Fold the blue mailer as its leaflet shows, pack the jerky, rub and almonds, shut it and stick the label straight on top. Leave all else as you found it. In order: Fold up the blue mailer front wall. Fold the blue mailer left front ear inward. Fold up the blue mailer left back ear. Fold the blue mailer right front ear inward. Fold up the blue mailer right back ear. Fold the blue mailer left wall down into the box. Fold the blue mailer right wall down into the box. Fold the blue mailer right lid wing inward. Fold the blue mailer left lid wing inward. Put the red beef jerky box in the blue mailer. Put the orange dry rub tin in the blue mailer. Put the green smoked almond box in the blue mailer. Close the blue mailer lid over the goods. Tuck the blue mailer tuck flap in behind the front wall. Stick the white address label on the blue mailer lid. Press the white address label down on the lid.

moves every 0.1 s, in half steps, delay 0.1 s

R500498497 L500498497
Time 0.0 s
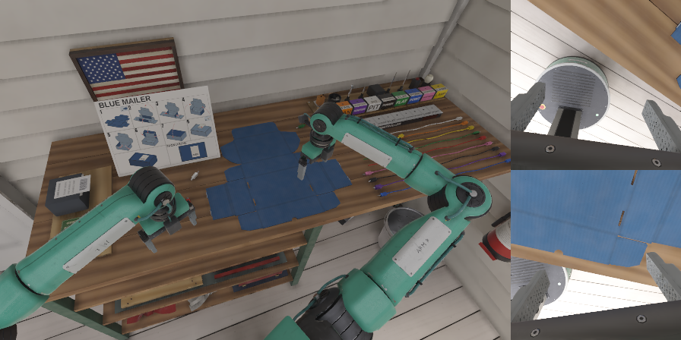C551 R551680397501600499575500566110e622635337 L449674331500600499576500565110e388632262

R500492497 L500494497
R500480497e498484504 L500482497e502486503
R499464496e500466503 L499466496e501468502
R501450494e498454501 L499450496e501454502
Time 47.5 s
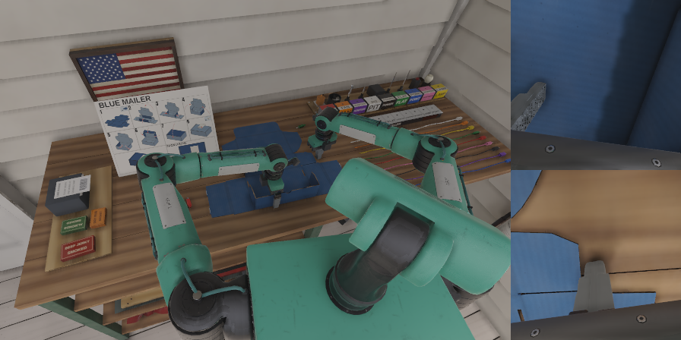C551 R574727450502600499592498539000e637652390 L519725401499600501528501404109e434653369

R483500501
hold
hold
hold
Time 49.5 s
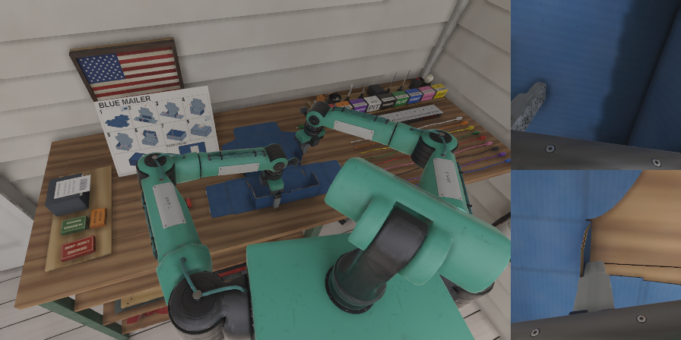C551 R552714445491600504584505555000e631647392 L519725401499600501528501404109e434653369

R455528491494452479500
R460538493498452484500
R469548496500452490500
R480550497499458496500
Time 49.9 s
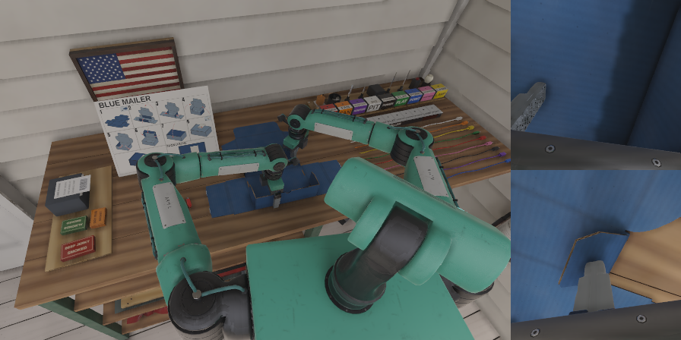C551 R544721443502600500560499580000e619650395 L519725401500600501528501404109e434653369

R493532500500474500500
hold
hold
R504488505499484498500e498488501
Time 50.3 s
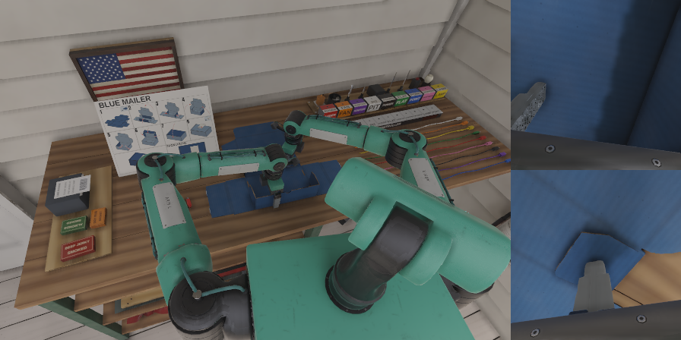C551 R543725443501600501550498587000e617652395 L519725401500600501528501404109e434653369

R509472508498466497500e501476502
R519460511497454500500
R529460511497448500516
R535464513499446498500
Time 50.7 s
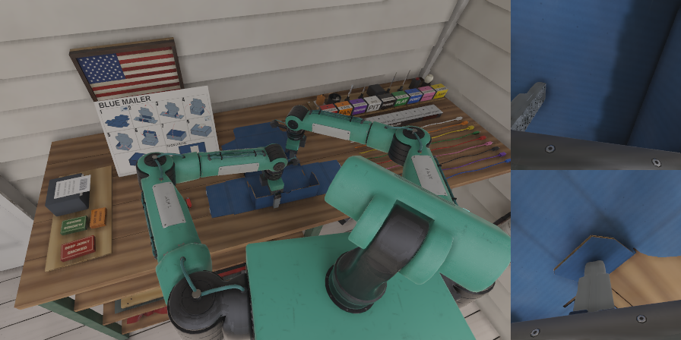C551 R546718444501600501521499598000e620647394 L519725401500600501528501404109e434653369

R541474514498446497534
R545484516498446497500
R546494517496450498519
R541502514496462498500
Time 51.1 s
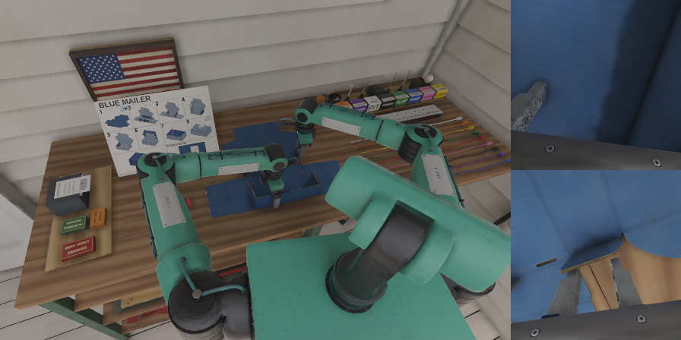C551 R555713447502600500483500599054e627645393 L519725401500600501528501404109e434653369

R531508511494480499526
R518510507492492499500
R510510503489498499532e490500503
R504510502489500499500
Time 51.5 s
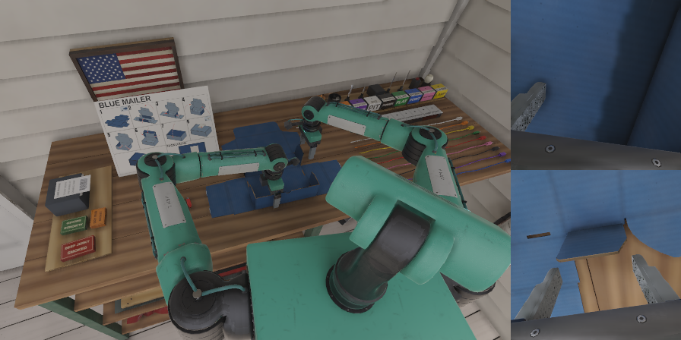C551 R560715448502600495474505596101e628646393 L519725401500600501528501404109e434653369

R500508500489500499500
R481508495
R464506490
R465504487
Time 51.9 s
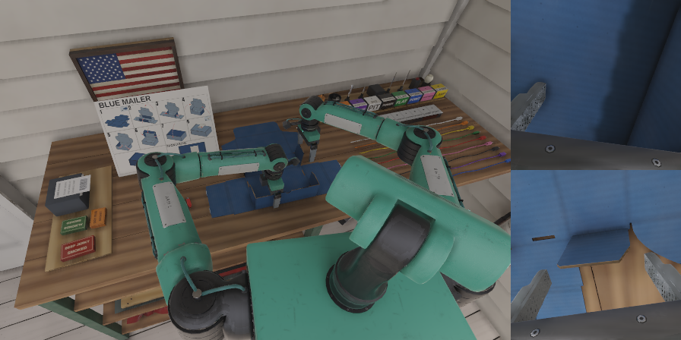C551 R556716446503599490473510596106e623647394 L519725401500600501528501404109e434653369

R473504485
R491506482
R502504476500502500494
R509488475
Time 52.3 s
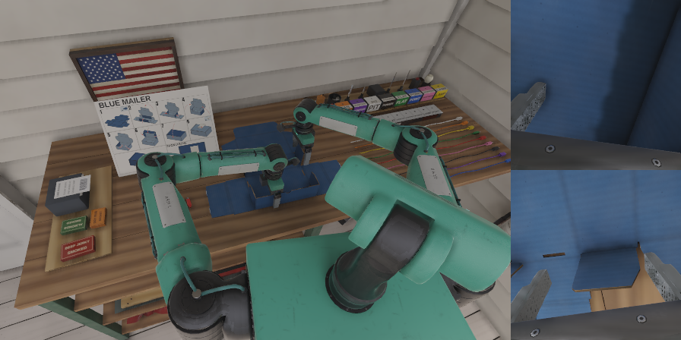C551 R553716442503600491474510596104e624647394 L519725401500600501528501404109e434653369

R508470474498500501489e523478497
R510464464
R516468452496500498496
R517476444
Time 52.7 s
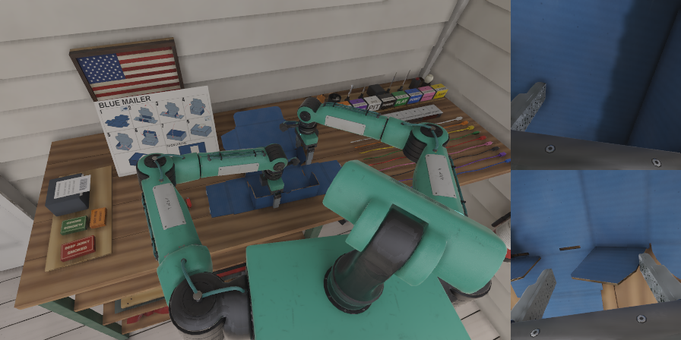C551 R555708436502600492474508596092e630642392 L519725401500600501528501404109e434654369

R518488438494500499497
R518502438
R519514440494500499494
R517524449496498498500e528504491
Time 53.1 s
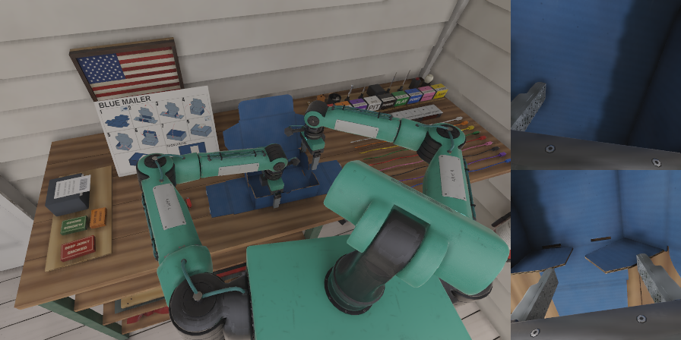C551 R558705424502600493474508596085e639641389 L519725401500600501528501404109e434654369

R512530463497498500490
R507534480501500502500
R504536489506500501490
R502540496507500502500
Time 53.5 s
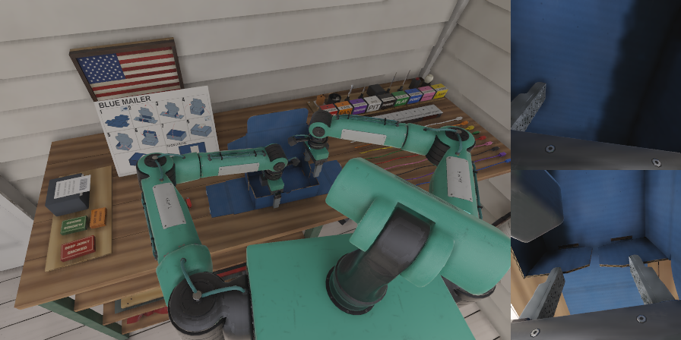C551 R559708419501600497474503596063e643642388 L519725401500600501528501404109e434653369

R502540493504500502500
R504542492501500502500
hold
hold
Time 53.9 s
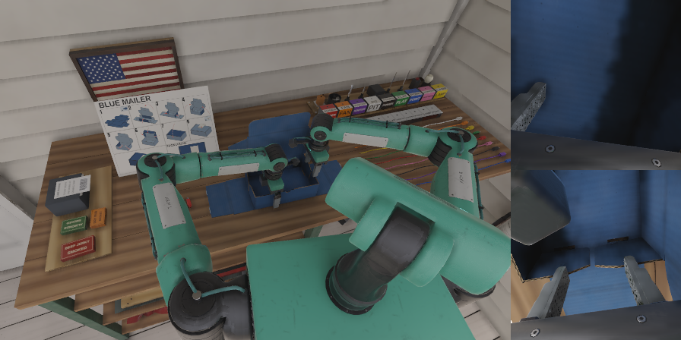C551 R559709419500600500474500597062e644642387 L519725401500600501528501404109e434653369

L501508494
L501468492
L502416493492502496500
L501378494496502498497e493438500
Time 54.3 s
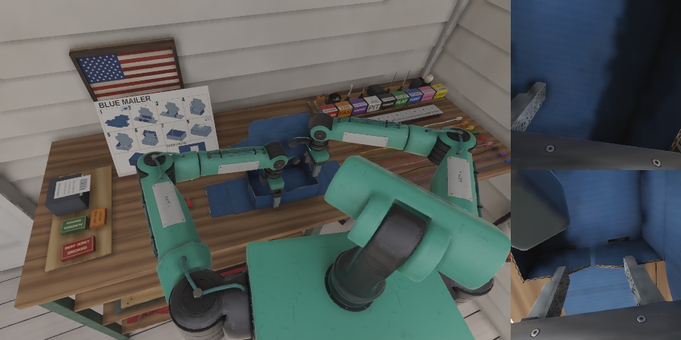C551 R559709419500600500474500597062e644642387 L519718400501600499527498404110e433650369

L494392495499498498500e488440497
L484426495500492500487
L458460492498480501500
L431478490500466500476
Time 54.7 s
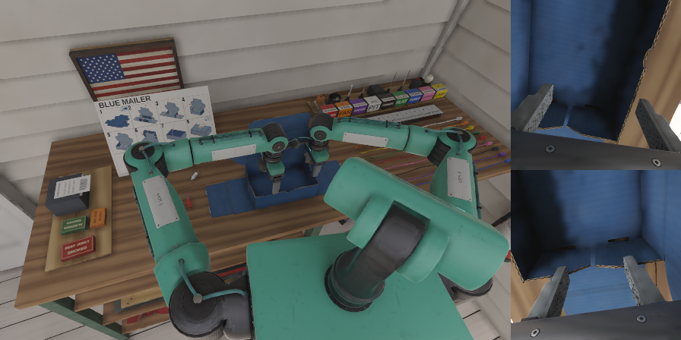C551 R559709419499600500474500597062e644643387 L515701399501600498533498406094e428641366

L397492484500448500500
L374500481501436502474e404498428
L366510480501426502500e403500416
L373520479501424502479e411506414
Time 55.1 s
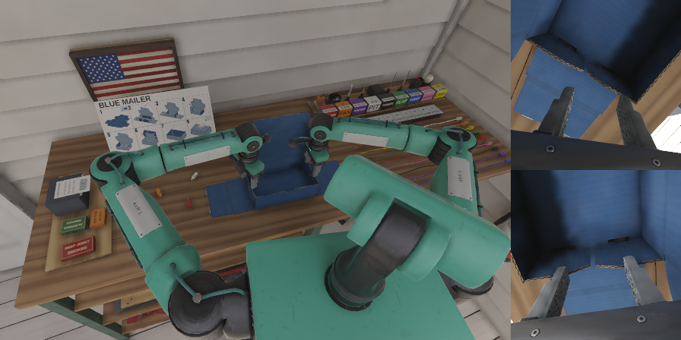C551 R559708419500600500474500597063e644642387 L491700395501600500570499429047e409640352

L381534480500420503500e424516417
L390542481498420501482e437514422
L395548482497422502500
L402546484497426502490
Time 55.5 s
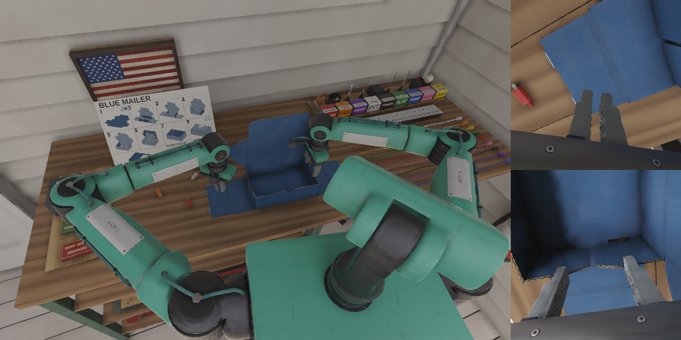C551 R559709419500600500474500597062e644642387 L467708391500600499598500479010e394643335

L423548486500440503500
L444550490500456503500
L475556497498478501500
L496562501
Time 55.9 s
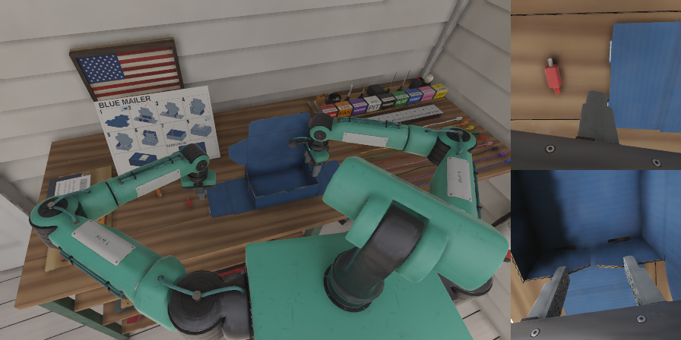C551 R559709419500600500474500597062e644642387 L454719389499600498599501512000e390648326

L504552502
L504532502
L503514500
hold
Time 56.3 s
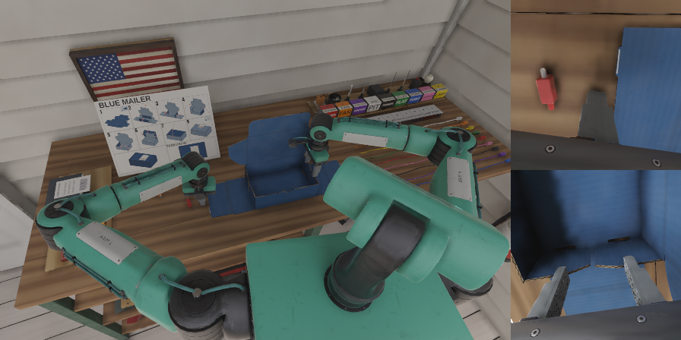C551 R559709419500600500474500597062e644642387 L454726389499600498599501512000e390650327

L503512500500500500500
hold
L503510500
L508506501
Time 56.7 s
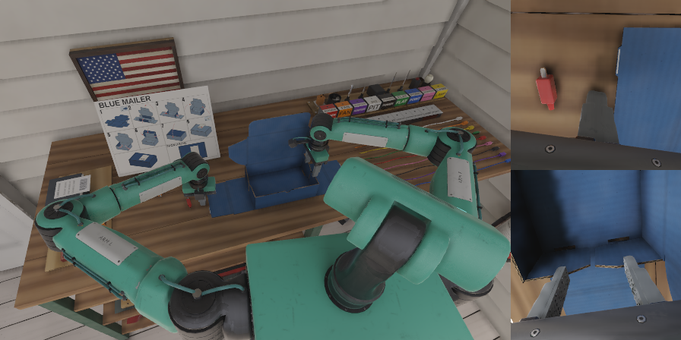C551 R559709419500600500474500597062e644642387 L454726389499600499599501512000e390650327

L515502503
L522502506
L525502506e509494518
Le509496515
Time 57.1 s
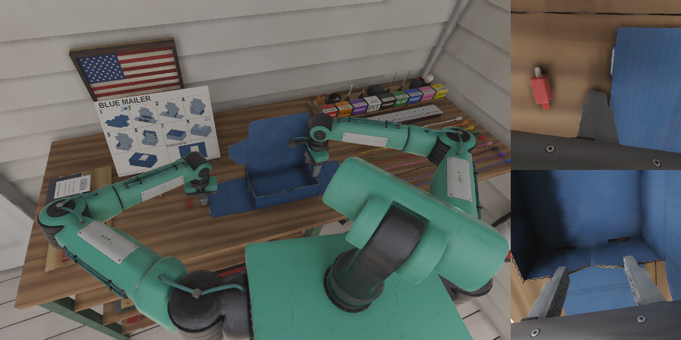C551 R559709419500600500474500597062e644642387 L457725390499600498599502512000e391650329

L511502501
hold
hold
L507500502502502499500
L506498501506502501500
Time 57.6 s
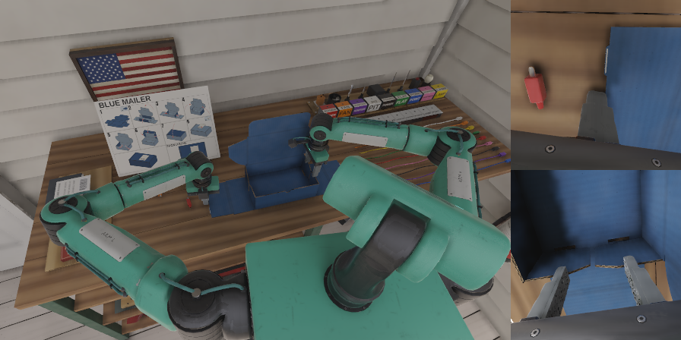C551 R559709419500600500474500597062e644642387 L457725390498600498599502513000e392650330

L506494501517502502500
L507492502527500502500
L508488501534500502500
L510482500536496500500
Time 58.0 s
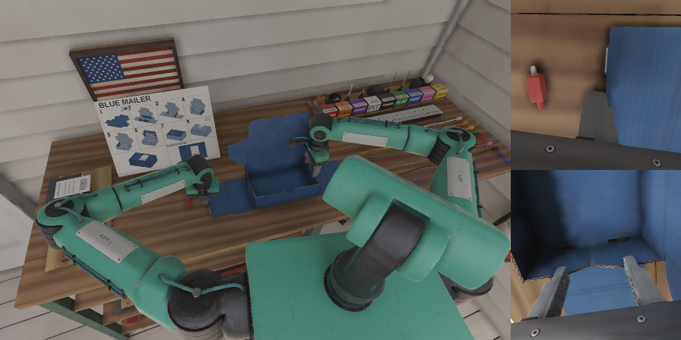C551 R559709419500600500474500597062e644642387 L457725390496599512599502513000e389650325

L516474501527484489500
L520470503515476476500
L524470505510482464500
L526472505510492460500
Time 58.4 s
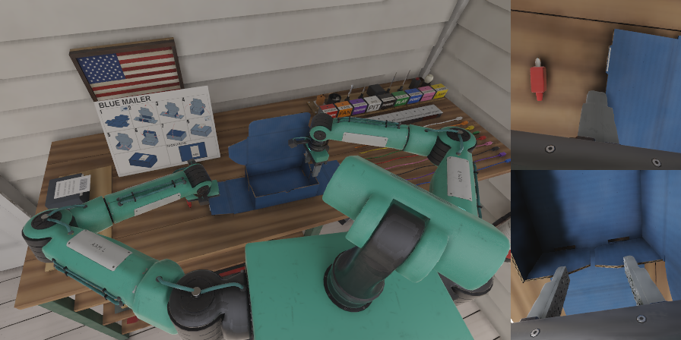C551 R559709419500600500474500596062e644642387 L459720390503596528596490525000e385650317

L530476507508498458500
L536476508507502460500
L547462512500506464500e495490491
L557442515495510471525e503488513
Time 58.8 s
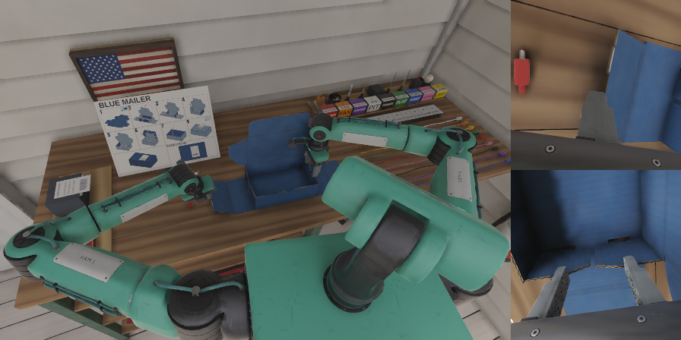C551 R559709419500600500474500596062e644642387 L463715391528590533589463526000e383650310

L561430517490512480500e510484535
L562436515485512487540
L570448519483510491535
L577462522484510492540
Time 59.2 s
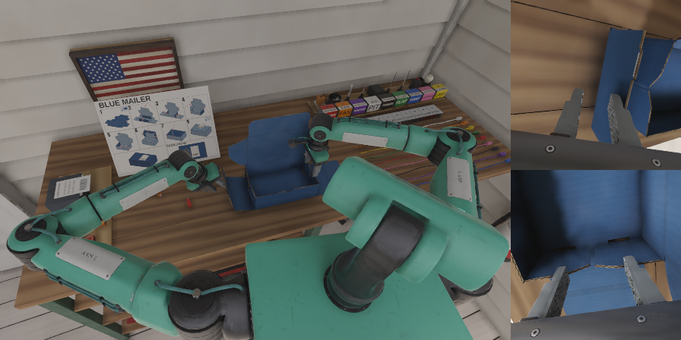C551 R559708419500600500474500596063e644642387 L475702394542588522585453523050e387647320

L580484522488508497529
L583502522492504499512
L584520524
L581532523499500498476e546512566
